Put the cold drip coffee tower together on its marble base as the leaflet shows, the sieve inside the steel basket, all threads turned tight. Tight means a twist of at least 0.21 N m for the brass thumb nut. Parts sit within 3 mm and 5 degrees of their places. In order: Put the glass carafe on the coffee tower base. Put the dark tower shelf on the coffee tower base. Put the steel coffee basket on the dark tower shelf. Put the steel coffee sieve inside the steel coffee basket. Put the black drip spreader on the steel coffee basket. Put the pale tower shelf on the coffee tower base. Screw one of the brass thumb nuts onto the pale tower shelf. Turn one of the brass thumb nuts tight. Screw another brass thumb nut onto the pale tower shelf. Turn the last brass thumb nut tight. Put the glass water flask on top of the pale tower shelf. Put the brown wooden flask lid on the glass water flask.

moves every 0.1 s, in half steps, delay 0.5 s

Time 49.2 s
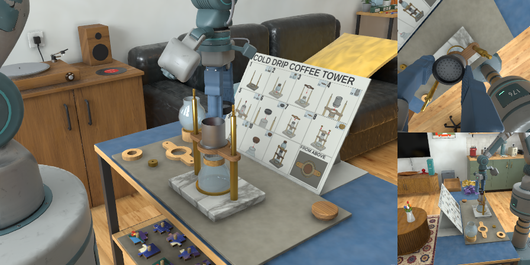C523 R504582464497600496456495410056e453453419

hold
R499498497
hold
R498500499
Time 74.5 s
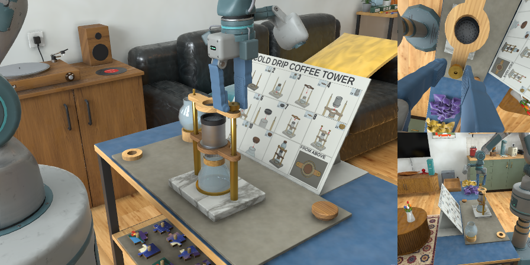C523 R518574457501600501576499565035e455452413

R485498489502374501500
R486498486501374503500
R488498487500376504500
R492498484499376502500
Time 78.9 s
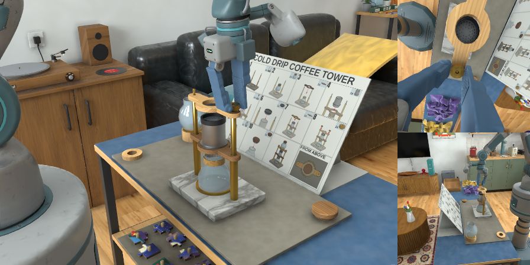C523 R518574456506600505588492547026e452451411

hold
R498498499
R498498499500500500500
R499498497
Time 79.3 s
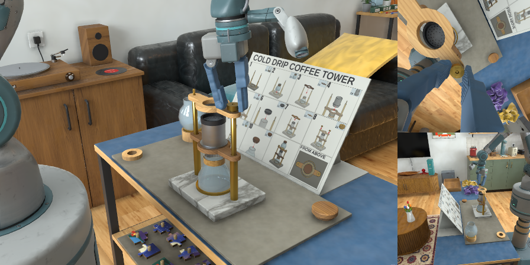C523 R518574453507600496587492452026e452451412

hold
hold
R499496497
hold
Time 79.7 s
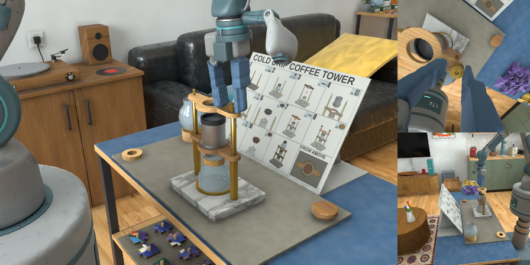C523 R518574452506600495574492433035e453451412

hold
R502498505500450500500
R506498511500400500500
R505498515500376500500
R500498515500374500500
R496498516501374498500
R494498515501374498500
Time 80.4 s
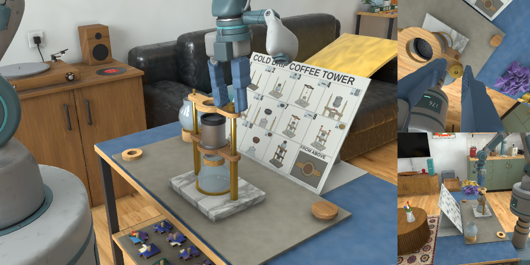C523 R518574452506600495575492435035e453451412

R490498513502376501500
R487498512502376501500
R484498508502376501500
R482496506500374500500
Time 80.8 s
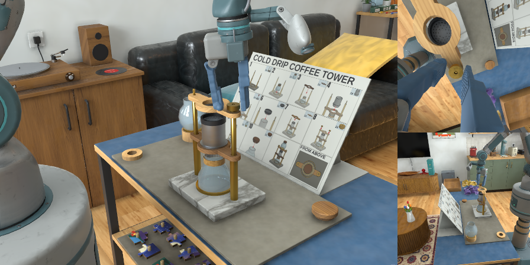C523 R519574455507600501599493516035e453451412

R482496501500374500500
R482498497502374501500
R481498492501376503500
R483498489499376502500
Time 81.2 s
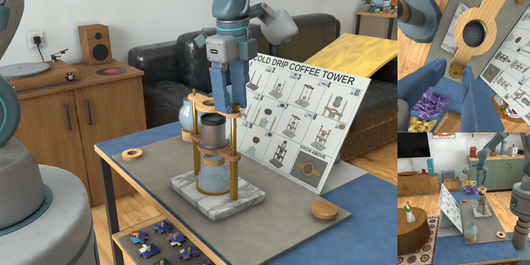C523 R518574458504600507560492580035e453451411

R486498488500374500500
R489498485500374500500
R492498482499376502500
R494498482499376502500
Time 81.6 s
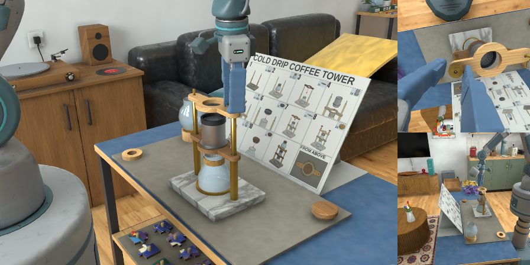C523 R514574459497600508464491593035e453451411

R499498482500374500500
R503498482500374500500
R507498483498376499500
R510498487498376499500
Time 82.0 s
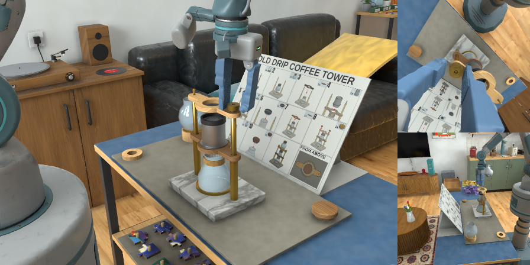C523 R511574456492600503405491530035e454452412

R513496490498376499500
R514496493498376499500
R516498498500376500500
R514500502500382500485
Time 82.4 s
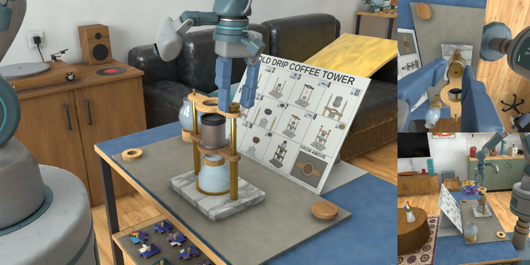C523 R512574453492600496417491445035e454452412

R508498501501424498500
R502498501499470497500
hold
hold
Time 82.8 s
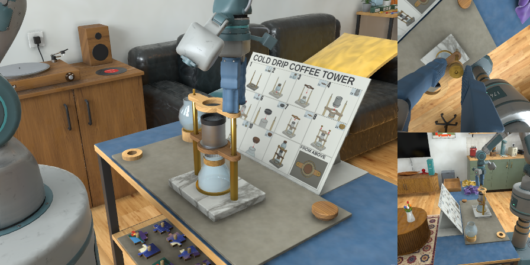C523 R514574451497600492479491403035e454452413

R498498499
R498498499500510500493
R492498499502550501500
R487498499503594499500
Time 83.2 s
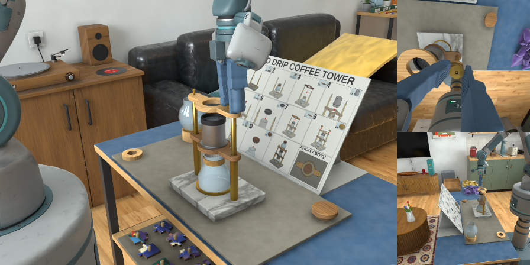C523 R516574451502600492535491407027e453452413

R484498502500620500500
R483498504500626500500
R484498507502626501500
R487498510502626501500
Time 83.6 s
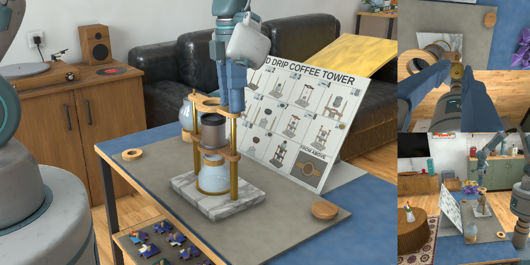C523 R516574451502600491529491405026e454452413

R490498513502624501500
R492498514502624501500
R496498516503624499500
R500498515503626499500
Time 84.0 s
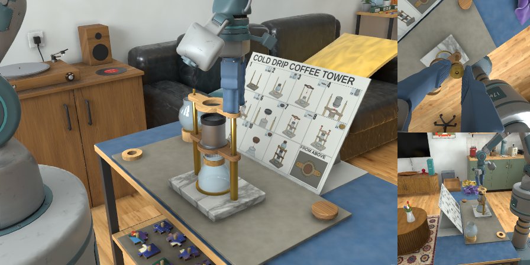C523 R513574452495600492449491415026e454452413

R503498514503626499500
R505498513501624498500
R509498510501624498500
R511498509501624498500
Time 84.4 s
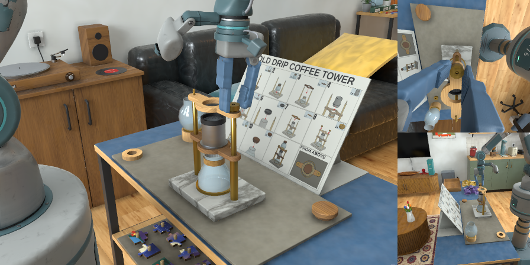C523 R512574454490600498401490486026e455452413

R513498505501626498500
R514498503501626498500
R513498499501624498500
R513498495501624498500
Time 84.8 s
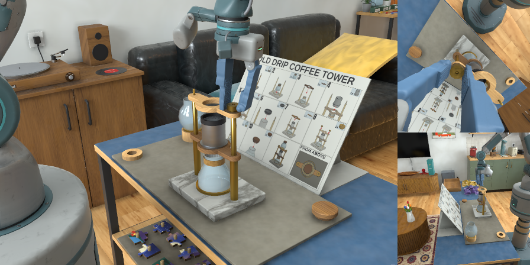C523 R513574457492600506427491568026e454452412

R512498492500624500500
R511498489500624500500
R507498488498626499500
R504498484498626499500
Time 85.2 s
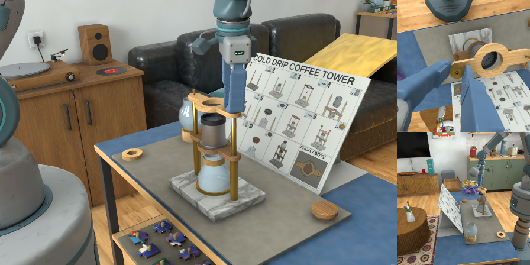C523 R515574458499600509508491599026e453451411

R502498486498626499500
R498498484500626500500
R493498484500626500500
R493498486500616500510
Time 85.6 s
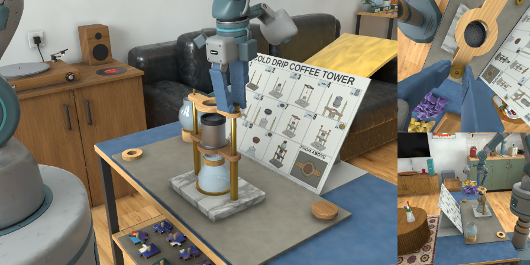C523 R518574457506600506582492557026e452451411

R493498491499576502508
hold
hold
hold
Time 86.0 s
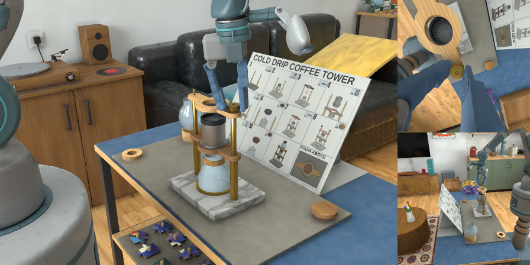C523 R519574454508600499598492483026e452451412

R498498499
R499496497
hold
hold
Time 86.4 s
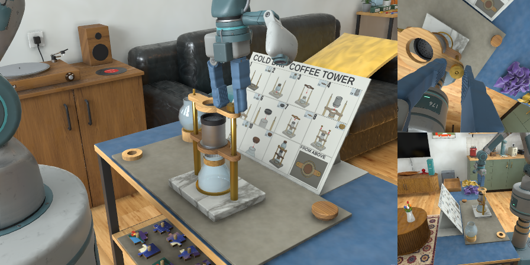C523 R518574452505600495574492433034e453451412

hold
R504498506501452498500
R506498511501402498500
R505498515498376499500
R500498515500374500500
R498498516500374500500
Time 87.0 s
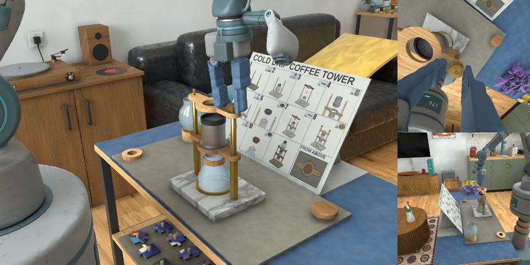C523 R518574452505600495574493433034e453451412

R495498513503374499500
R490498513503374499500
R487498512500376500500
R484498508500376500500
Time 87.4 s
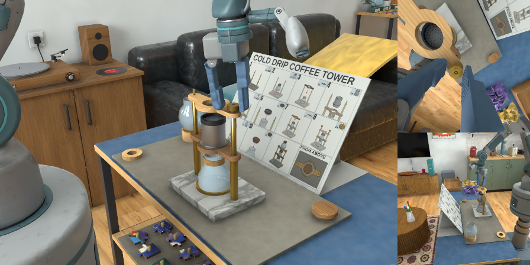C523 R519574455508600499599492493034e453451412

R482498506502376501500
R480498501502374501500
R482498497500374500500
R481498492499374502500
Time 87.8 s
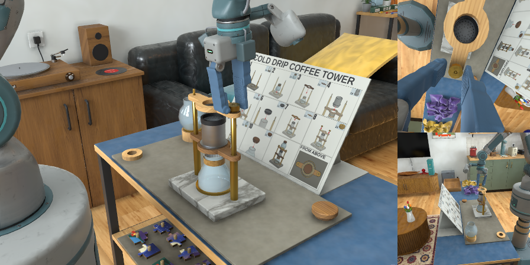C523 R518574458505600506568492573034e453451411

R485498489499376502500
R486498488499376502500
R487496484500376500500
R492496484500374500500
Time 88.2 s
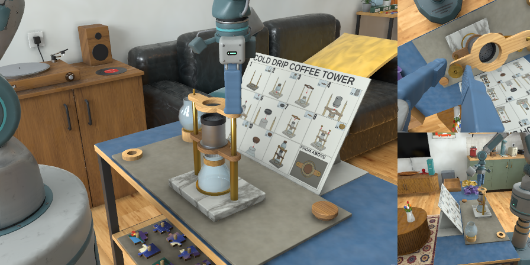C523 R515574459499600509486491599034e453451411

R495498481499374502500
R499498480497374501500
R503498482500376500500
R506498485500376500500
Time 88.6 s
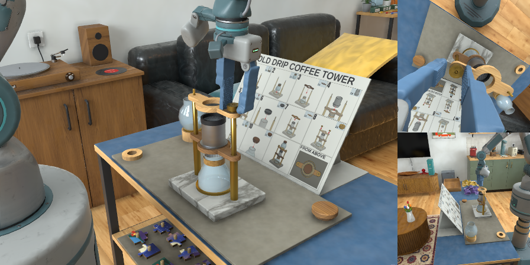C523 R512574457493600505421491560034e454452412

R510498487498376499500
R513498490498376499500
R514498493498376499500
R514498497498374499500
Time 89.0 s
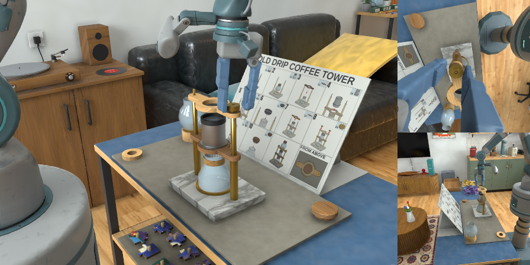C523 R511574453491600497407491465034e454452412

R514498502500382500486
R507498503500424500500
R504498502
hold
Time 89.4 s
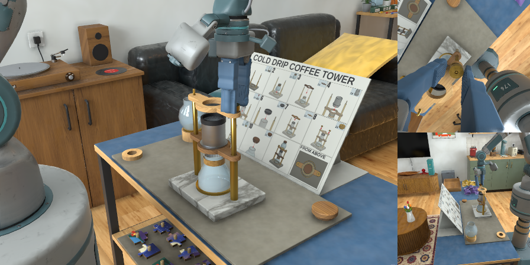C523 R513574451495600493458491410034e454452413

R498498499501510498500
R494498500501550498493
R487498499501596498504
R485498500500622500500
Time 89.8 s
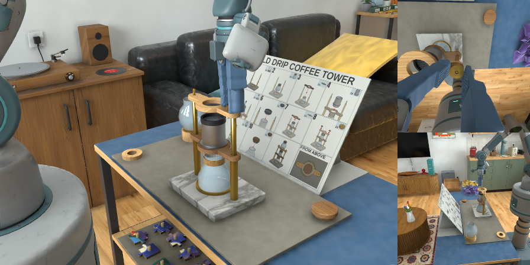C523 R516574451501600492533492406027e454452413

R485498505500628500500
R486498507502628501500
R487498510502628501500
R491498511502628501500
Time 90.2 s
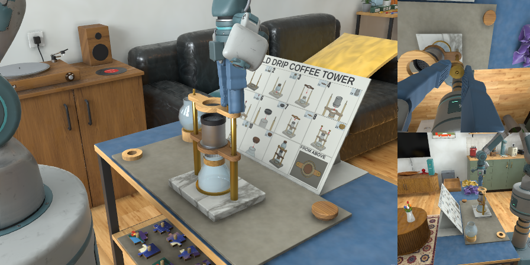C523 R516574451500600491514491401026e454452413

R492498514502628501500
R497498514502628501500
R500498515503628499500
R503498514501626498500
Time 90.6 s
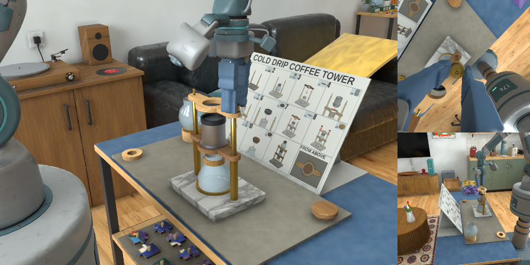C523 R513574452494600493441491420026e455452413

R505498513501626498500
R509498510501626498500
R511498509503626499500
R513498505501624498500
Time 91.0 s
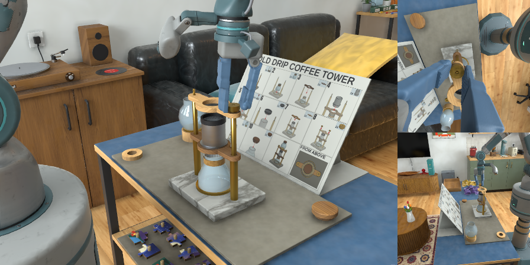C523 R512574455490600499401490497026e455452413

R513498501501624498500
R513498499501624498500
R512498496501624498500
R512498492501626498500
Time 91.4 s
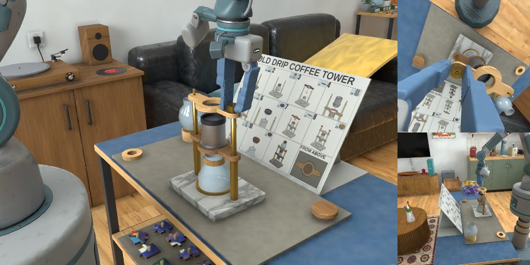C523 R513574458494600507445491583026e454452412

R511498489501626498500
R507498488501626498500
R503498486500624500500
R502498486500624500500
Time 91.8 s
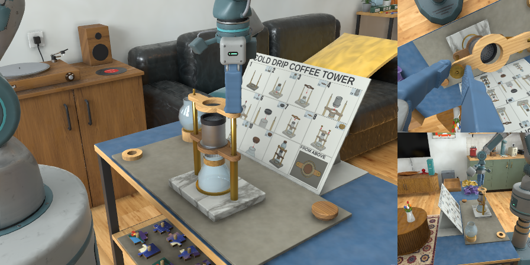C523 R516574458500600508518492598026e453451411

R498498484500626500500
R495498485498626499500
R492498488498618499510
R494498493498576499508
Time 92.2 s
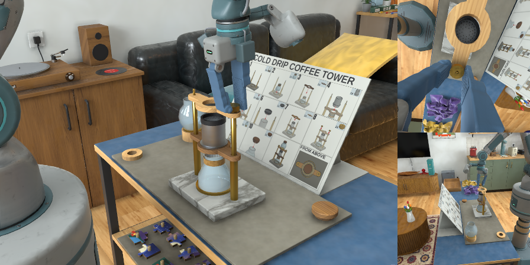C523 R519575456507600503593492537026e453451411

R497498497500530500500
hold
hold
R499496497
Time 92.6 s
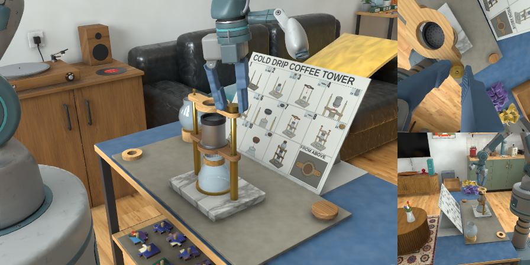C523 R518575453507600496587492452026e453451412

hold
hold
hold
R503498503500450500500
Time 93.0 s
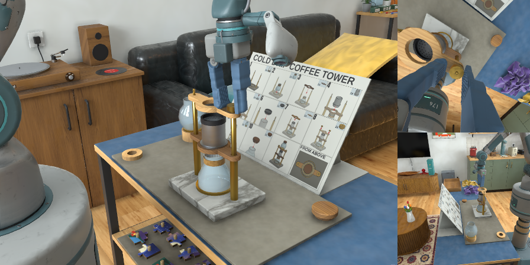C523 R518575452506600495574492433034e453452412

R507498509500400500500
R505498515500376500500
R502498516501376498500
R496496516501374498500
R492496514500374500500
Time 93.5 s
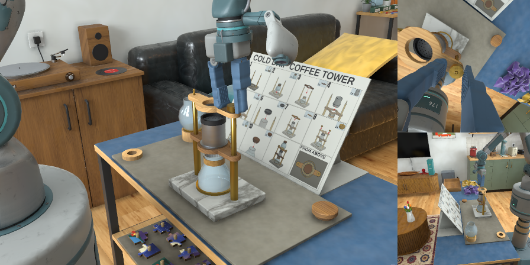C523 R518574453506600495581492442034e453451412

R488498513500374500500
R487500512502376501500
R485498509502376501500
R482496506502376501500
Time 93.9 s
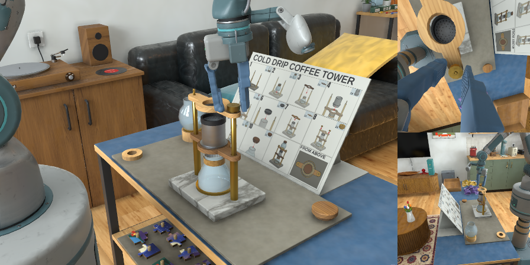C523 R519575455508600501599492515034e453451412

R482498501500374500500
R482498497500374500500
R481498492499374502500
R482498491501376503500
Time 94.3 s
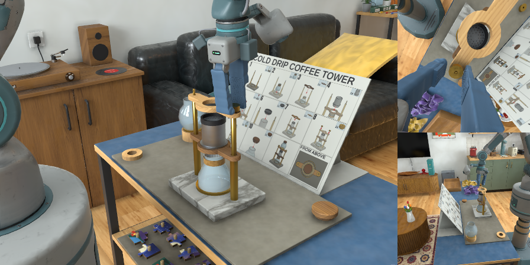C523 R517574458503600508540492591034e453451411

R486498488499376502500
R489498485500376500500
R492498482500374500500
R495498481499374502500
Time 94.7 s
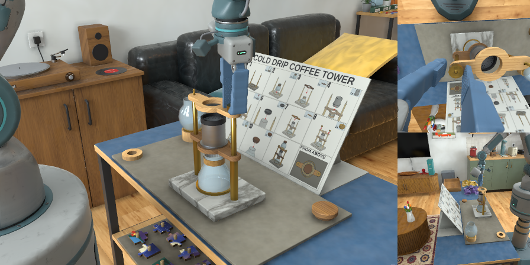C523 R514574459497600508464491593034e453451411

R499498480497374501500
R502498484498376499500
R507498483500376500500
R510496487500376500500
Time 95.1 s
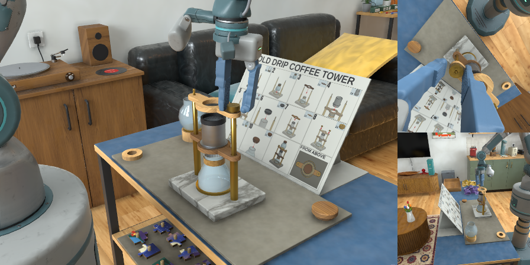C523 R511574456491600502402491520034e454452412

R513496488498376499500
R514498493498376499500
R514498497498374499500
R514498503500382500486
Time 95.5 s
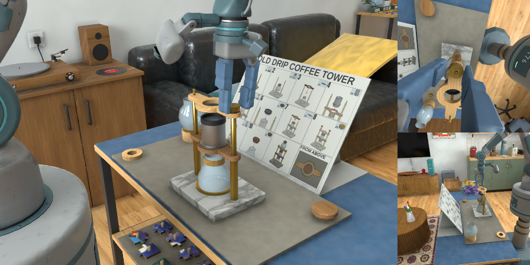C523 R512574452493600495423491436034e454452413

R507498503501424498500
hold
hold
R498498499500508500500
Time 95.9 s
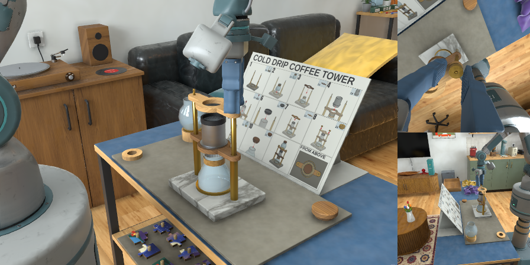C523 R515574451498600492490491401034e454452413

R493498497500546500493
R488498497500590500504
R485498500500614500500
R484498502500618500500
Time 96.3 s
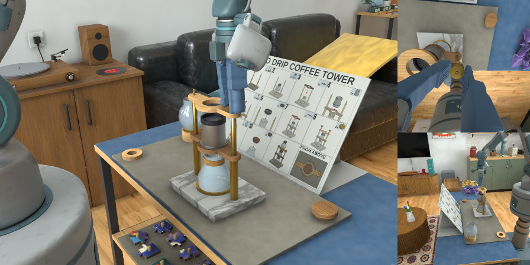C523 R516574451502600492534492406026e454452413

R485498505500618500500
R486498507500618500500
R489498511502618501500
R491498511502618501500
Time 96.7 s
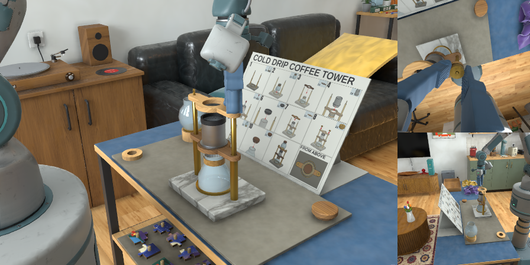C523 R515574451498600491483491402026e454452413

R495498513502616501500
R497498514502616501500
R501498513503618499500
R504498512501618498500
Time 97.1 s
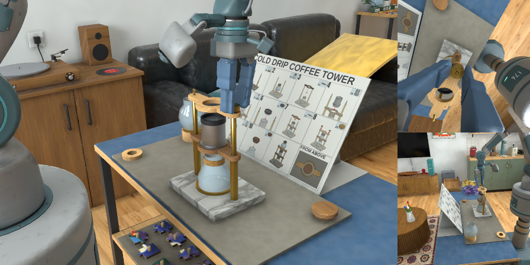C523 R512574453492600495415491448026e455452413

R506498511501618498500
R509498510501618498500
R510498506501616498500
R513498505501616498500
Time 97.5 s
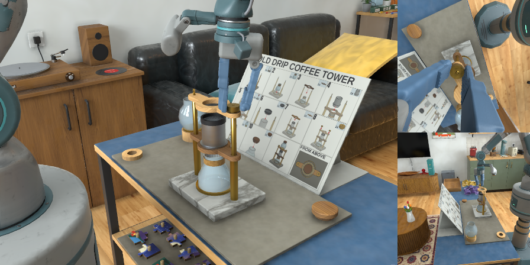C523 R512574455490600501402490517026e455452413

R513498501501618498500
R513498499501620498500
R510498496503620499500
R512498492501620498500
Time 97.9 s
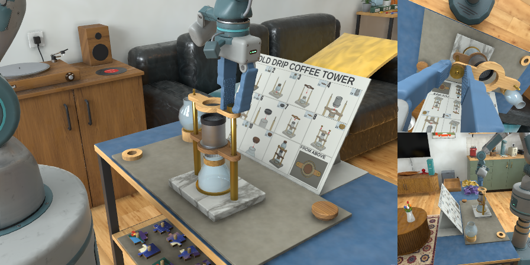C523 R513575458494600507448491585026e454452412

R511498489501618498500
R507498488500620500500
R503498486500620500500
R501500487500612500500
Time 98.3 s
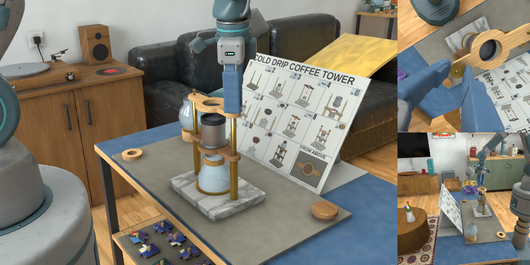C523 R517575458502600508537492592027e453451411

R499500491498574499500
R500500496498530499500
hold
hold
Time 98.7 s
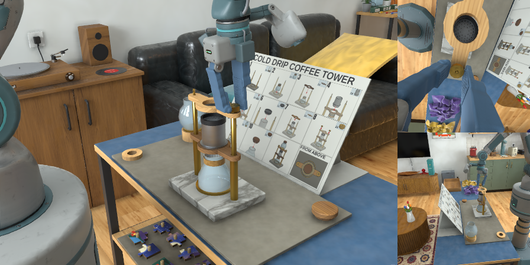C523 R519574456507600504593492535027e453451411

R500498500501502498510
R500498500501502498509
hold
hold
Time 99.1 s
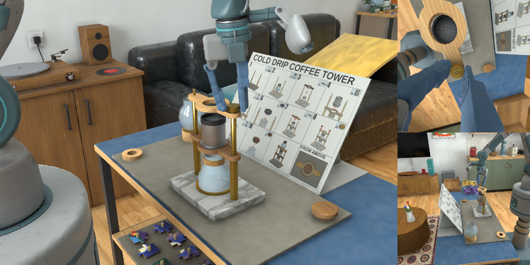C523 R519574455508600500600492504026e453451412

R496496498
R499484497
R502472501500496500500
R502458516499478502500
R502454538499454502506
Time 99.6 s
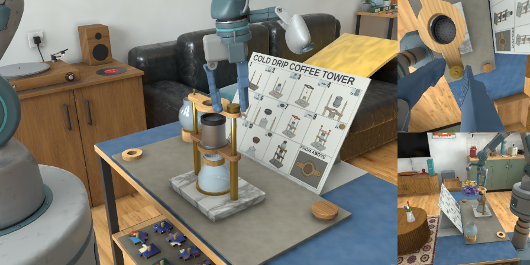C523 R519575455508600500600492503036e452451412

R501462567499426502500
R499480588499406502500
R495498602499398502500
R490510604501396503500
